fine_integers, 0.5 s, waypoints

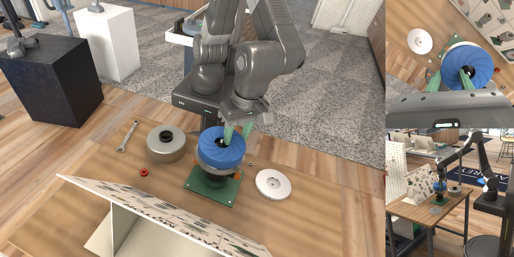R 447 236 184, -1 -1 -100, 71 -70 1, 44. Base. Camera 884 291 614, -67 -28 -69, -42 91 4
44745,23647,18437,28866,12110,-174,4390,0,0,0

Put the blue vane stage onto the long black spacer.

44770,23673,17399,28869,12110,-98,3410,1,15,-1
